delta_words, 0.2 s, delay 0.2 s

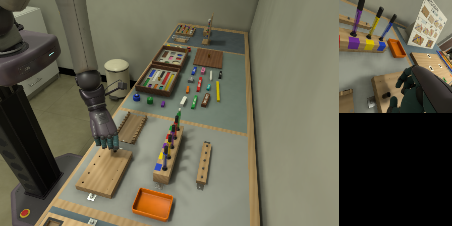R -168 584 512, 0 100 0, 49 0 -87, 11, tips 18 29 107, 17 65 108, 6 44 74, -10 40 66, -22 39 60. Base. Camera 649, 3 64 77, 100 -5 0

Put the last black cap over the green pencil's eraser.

R right 4 down 32 away 1 tipaway 0 open 1t500500500i500500500m500500500r500500499l500500500 B500500500
